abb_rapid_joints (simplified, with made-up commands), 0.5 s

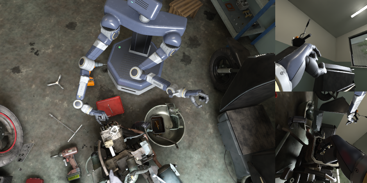R joints 28 53 -63 33 -50 71 10, 642 -99 290, 70 57 -44, -55 81 19, 13, tips 16 33 124, 24 62 125, 6 61 125, -10 42 61, -22 41 54. L joints -40 52 83 113 -35 15 14, 453 483 677, 66 75 4, 40 -31 -86, 12, tips 18 -28 106, 17 -66 108, 6 -43 74, -10 -40 66, -22 -39 60. Torso joints 22. Base. Camera 881 62 1641, -38 1 -92, -24 97 11
T_ROB_R: MoveAbsJ [28.0,52.7,-62.7,32.9,-50.3,70.9,10.3], v10, fine, tool0;
T_ROB_R: g_MoveTo 13.3;
T_ROB_R: Set_thumb [16.2,32.9,124.1];
T_ROB_R: Set_index [24.3,61.7,125.4];
T_ROB_R: Set_middle [6.2,60.8,125.1];
T_ROB_R: Set_ring [-10.1,41.6,60.6];
T_ROB_R: Set_little [-22.4,41.3,53.8];
T_ROB_L: MoveAbsJ [-40.4,51.8,82.8,113.2,-35.0,14.6,14.3], v10, fine, tool0;
T_ROB_L: g_MoveTo 12.2;
T_ROB_L: Set_thumb [17.9,-27.5,106.1];
T_ROB_L: Set_index [17.5,-66.5,107.6];
T_ROB_L: Set_middle [6.4,-43.0,73.6];
T_ROB_L: Set_ring [-10.0,-40.2,65.8];
T_ROB_L: Set_little [-21.5,-38.9,59.6];
Set_torso [22.3];
Set_base [0.0,0.0,0.0];

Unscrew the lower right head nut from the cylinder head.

T_ROB_R: MoveAbsJ [30.7,33.9,-50.7,41.1,-30.4,55.8,38.9], v200, fine, tool0;
T_ROB_R: g_MoveTo 14.4;
T_ROB_R: Set_thumb [16.0,32.8,124.1];
T_ROB_R: Set_index [23.4,61.7,125.4];
T_ROB_R: Set_middle [6.2,61.7,125.1];
T_ROB_R: Set_ring [-10.1,41.1,63.7];
T_ROB_R: Set_little [-22.0,40.8,56.2];
T_ROB_L: g_MoveTo 12.8;
T_ROB_L: Set_thumb [17.8,-27.5,106.0];
T_ROB_L: Set_index [17.4,-66.6,107.6];
T_ROB_L: Set_middle [6.4,-43.9,73.0];
T_ROB_L: Set_ring [-10.0,-40.1,65.8];
T_ROB_L: Set_little [-21.6,-39.0,60.0];
Set_base [0.0,-0.1,0.0];
